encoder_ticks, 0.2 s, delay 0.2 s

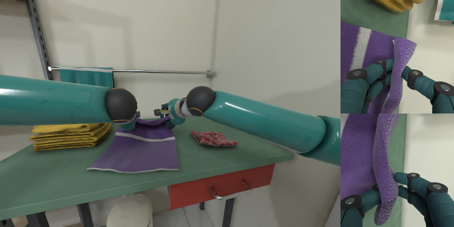R joints 49 35 -38 98 8 -54 49, 659 -116 955, 90 20 -40, 39 9 92, 0, tips 0 -10 143, 12 3 145, -12 4 145. L joints 78 29 -75 84 7 -71 -89, 671 29 947, 91 3 -41, 41 2 91, 0, tips 0 11 143, 12 -5 146, -12 -5 146. Torso joints 481. Base. Head -14 14. Camera 199 -23 1086, 94 -24 -24, -24 -97 0
2604,2449,1616,3160,2134,1435,2600,0,0,-10,143,12,3,145,-12,4,145,2933,2373,1194,3002,2129,1240,1036,0,0,11,143,12,-5,146,-12,-5,146,481,0,0,2048,1888,2207

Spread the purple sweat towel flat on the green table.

2616,2437,1609,3093,2149,1483,2585,0,0,5,136,12,-10,138,-12,-10,138,2932,2346,1192,2923,2137,1294,1029,0,0,-5,135,12,10,138,-12,9,138,481,0,0,2048,1888,2207
